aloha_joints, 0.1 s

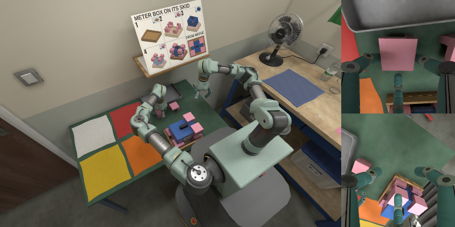R joints 90 31 -72 102 144 -136 -57, 487 -137 200, 0 0 -100, -100 1 0, 70, tips 0 -43 146, 38 21 146, -37 21 147. L joints 85 19 -94 71 -124 100 -44, 590 105 43, 0 0 -100, 40 -92 0, 57, tips 0 42 147, 38 -22 147, -21 -12 147. Torso joints 323. Base. Camera -45 387 993, 51 -29 -81, -50 -87 0
[1.488, 0.331, -1.641, 1.247, -2.158, 1.749, -0.777, 0.40, 0.000, 0.042, 0.147, 0.038, -0.022, 0.147, -0.021, -0.012, 0.147, 1.568, 0.538, -1.265, 1.780, 2.521, -2.376, -0.992, 0.49, 0.000, -0.043, 0.146, 0.038, 0.021, 0.146, -0.037, 0.021, 0.147, 0.323, 0.000, 0.000, 0.000]

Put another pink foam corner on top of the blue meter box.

[1.488, 0.331, -1.641, 1.247, -2.158, 1.749, -0.776, 0.37, 0.000, 0.042, 0.147, 0.038, -0.021, 0.147, -0.016, -0.009, 0.147, 1.568, 0.539, -1.265, 1.780, 2.521, -2.375, -0.992, 0.49, 0.000, -0.043, 0.146, 0.038, 0.021, 0.146, -0.037, 0.021, 0.147, 0.323, 0.000, 0.000, 0.000]
